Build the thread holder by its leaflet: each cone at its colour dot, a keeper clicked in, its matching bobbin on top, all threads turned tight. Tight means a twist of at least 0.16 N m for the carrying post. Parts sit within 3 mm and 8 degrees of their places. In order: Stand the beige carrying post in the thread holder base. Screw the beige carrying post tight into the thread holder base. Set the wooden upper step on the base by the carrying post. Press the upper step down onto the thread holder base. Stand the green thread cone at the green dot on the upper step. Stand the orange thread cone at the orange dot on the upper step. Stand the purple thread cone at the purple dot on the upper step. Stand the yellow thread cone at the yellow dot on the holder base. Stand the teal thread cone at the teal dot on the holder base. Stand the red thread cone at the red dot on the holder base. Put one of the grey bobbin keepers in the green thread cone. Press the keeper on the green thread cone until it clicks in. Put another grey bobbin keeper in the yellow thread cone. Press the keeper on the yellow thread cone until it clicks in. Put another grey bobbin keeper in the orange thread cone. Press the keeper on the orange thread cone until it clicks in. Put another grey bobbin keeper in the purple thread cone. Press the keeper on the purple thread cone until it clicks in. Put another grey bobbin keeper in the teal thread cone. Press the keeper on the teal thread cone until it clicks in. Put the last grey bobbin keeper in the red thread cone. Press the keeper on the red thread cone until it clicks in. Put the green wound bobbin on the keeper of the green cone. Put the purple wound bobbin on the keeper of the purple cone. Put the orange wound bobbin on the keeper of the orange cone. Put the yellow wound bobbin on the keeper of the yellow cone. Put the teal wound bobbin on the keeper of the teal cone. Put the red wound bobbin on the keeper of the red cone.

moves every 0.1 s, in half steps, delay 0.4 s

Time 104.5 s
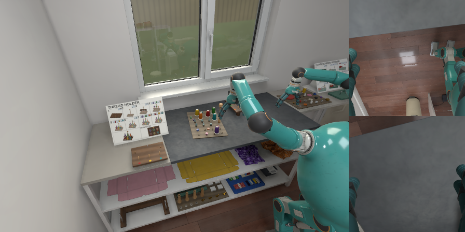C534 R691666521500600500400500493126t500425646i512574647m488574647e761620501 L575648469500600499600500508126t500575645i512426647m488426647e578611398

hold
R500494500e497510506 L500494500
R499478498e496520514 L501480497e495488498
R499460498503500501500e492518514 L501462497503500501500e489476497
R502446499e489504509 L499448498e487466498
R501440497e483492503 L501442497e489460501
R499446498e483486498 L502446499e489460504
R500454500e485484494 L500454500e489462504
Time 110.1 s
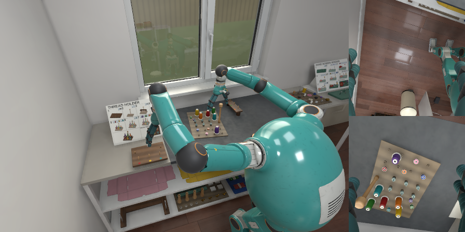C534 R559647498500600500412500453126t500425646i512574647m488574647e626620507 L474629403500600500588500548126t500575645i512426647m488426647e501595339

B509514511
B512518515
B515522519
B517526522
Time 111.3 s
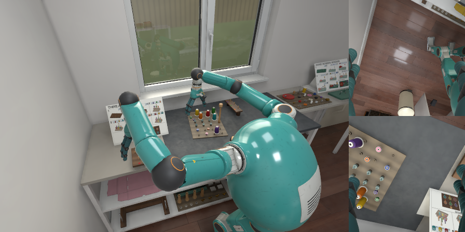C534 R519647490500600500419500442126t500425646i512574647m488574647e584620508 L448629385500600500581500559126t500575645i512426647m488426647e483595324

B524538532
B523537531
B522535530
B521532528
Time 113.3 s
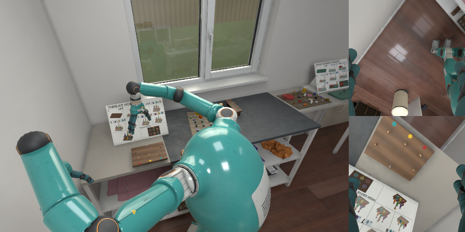C534 R437647454500600500439500421126t500425646i512574647m488574647e494620490 L399629333500600500560500580126t500575645i512426647m488426647e450595285

R607504569500514500500t500507499i500490499m500490499e628452571
R610504571497516499500t500506500i500489500m500489500e630472561
R612506570497518499500t500506500i500488500m500488500e627494551
R610506571499520498500t500506500i500488500m500488500e628502541
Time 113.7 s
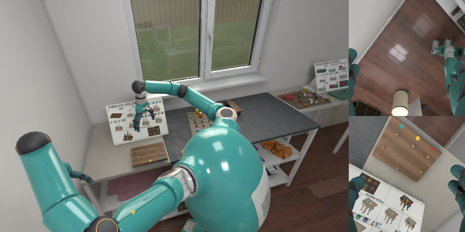C534 R443647459500600501438500422117t500432646i512566647m488566647e504615499 L399629333500600500560500580126t500575645i512426647m488426647e450595285

R610508571501522497500t500508500i500488500m500488500
R610504571499522498500t500508500i500488500m500488500
R613504572499522498500t500509500i500489500m500489500
R610506571501524497500t500509500i500495500m500495500
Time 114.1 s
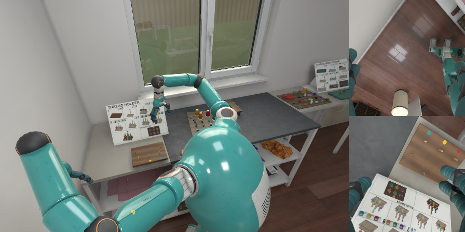C534 R469649475499600500428499430091t500443646i512551647m488551647e532609512 L399629333500600500560500580126t500575645i512426647m488426647e450595285

R610506571501524497500t500509500i500496500m500496500
R610506571500524500500t500510500
R610506571500524500500t500503500i500496500m500496500
R610506571501524497500t500515497i500486497m500486497
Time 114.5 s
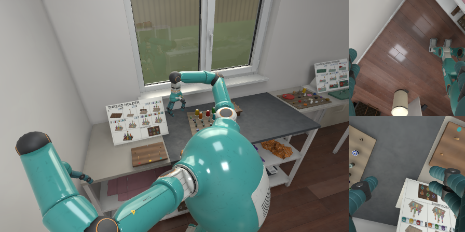C534 R490650489499600500419499441070t500451646i512538647m488538647e561610516 L399629333500600500560500580126t500575645i512426647m488426647e450595285

R610508571501524497500t500503500i500498500m500498500
R610510571500524500500t500517496i500491498m500491498
R610510571500522500500t500497501i500507501m500507501e572496435
R610512571502520499500i500506501m500506501
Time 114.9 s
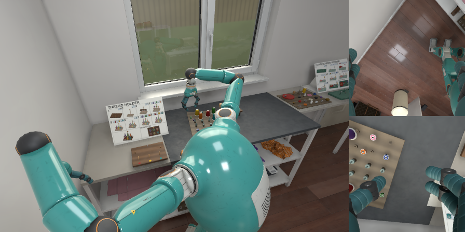C534 R517652506499600500409499459053t500463646i512533647m488533647e590610508 L399629333500600500560500580126t500575645i512426647m488426647e450595285

R610514571502518499500
R610518570501516497500
R606522567502514499500
R597528563502512499500e516504480
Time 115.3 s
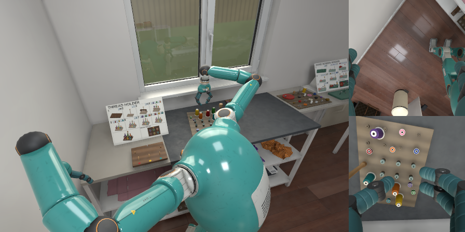C534 R542654521500600499403499475033t500475644i512525645m488525645e609608493 L399629333500600500560500580126t500575645i512426647m488426647e450595285

R572530547502508499500e509508491
R543530529502506499500
R521520513
hold
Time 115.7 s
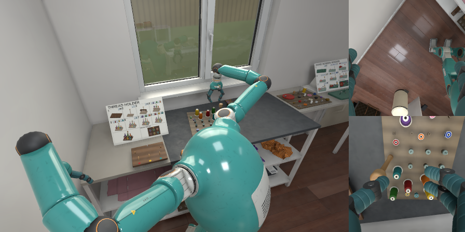C534 R562657535500600499401500486047t500467645i512531647m488531647e617606484 L399629333500600500560500580126t500575645i512426647m488426647e450595285

hold
hold
R500510496
R501522493499500498500
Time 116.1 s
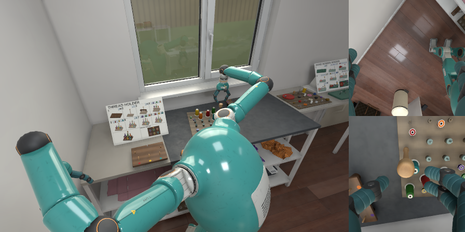C534 R576663543500600500400500492048t500467645i512532647m488532647e618607482 L399629333500600500560500580126t500575645i512426647m488426647e450595285

R501534493
R499538498
R500534500
R500526500
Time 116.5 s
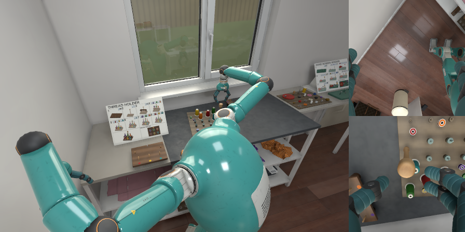C534 R576663543500600500400500492048t500467645i512532647m488532647e619607482 L399629333500600500560500580126t500575645i512426647m488426647e450595285

R499514498
hold
R500500500
hold
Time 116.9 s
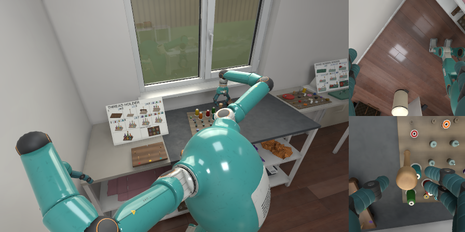C534 R577671542501600500400501492048t500467645i512532647m488532647e619607482 L399629333500600500560500580126t500575645i512426647m488426647e450595285

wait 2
Rt500505500i500495500m500495500
hold
Rt500505500i500495500m500495500
Rt500505500i500495500m500495500
Rt500505500i500495500m500495500
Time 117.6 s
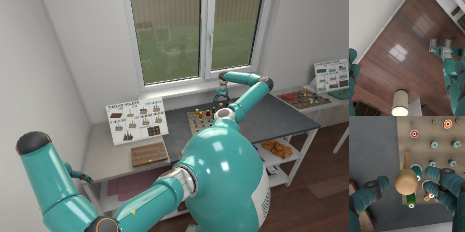C534 R577673542501600500400501492048t500467645i512532647m488532647e619607482 L399629333500600500560500580126t500575645i512426647m488426647e450595285

Rt500505500i500495500m500495500
Rt500505500i500495500m500495500
Rt500505500i500495500m500495500
Rt500505500i500495500m500495500
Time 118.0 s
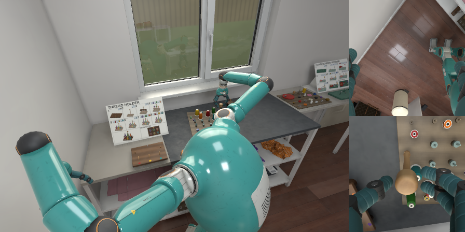C534 R577673542501600500400501492036t500473645i512526647m488526647e619607482 L399629333500600500560500580126t500575645i512426647m488426647e450595285

Rt500499500i500498500m500499500
Rt500514494i500490496m500490496
Rt500528486i500480491m500479491
Rt500537478i500472486m500472486
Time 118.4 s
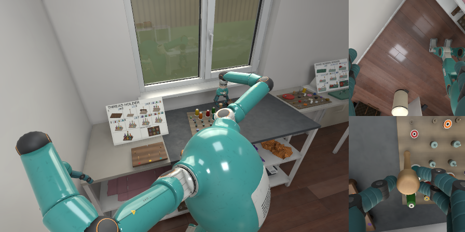C534 R576673542501600500400501492024t500479645i512520647m488520647e619607482 L399629333500600500560500580126t500575645i512426647m488426647e450595285

Rt500535480
R500492500m500472487
R500474500
R491458496500496500500i500472487
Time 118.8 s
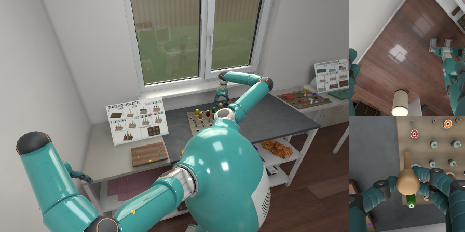C534 R576673542501600500400501492019t500481644i512518646m488518646e619607482 L399629333500600500560500580126t500575645i512426647m488426647e450595285

R475450489500492500500
R448452476500486500500
R417460461500476500500e487506526
R396468453498468501500e475510541
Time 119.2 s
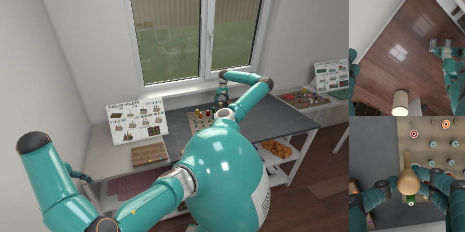C534 R576670542500600500400500492019t500482644i512518646m488518646e619607481 L399629333500600500560500580126t500575645i512426647m488426647e450595285

R385472449498462501500
R384480448498456501500
R384482448500452500500
R386484447498448501500
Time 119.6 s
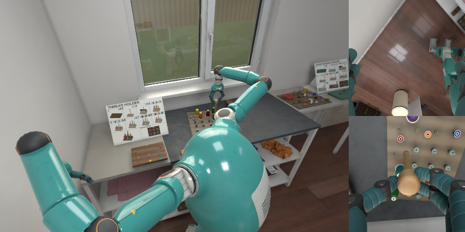C534 R563660536500600500402500478019t500482644i512518646m488518646e617607484 L399629333500600500560500580126t500575645i512426647m488426647e450595285

R384486448499446503500
R384488448499444503500
R384490448498442501500
R384490448498440501500
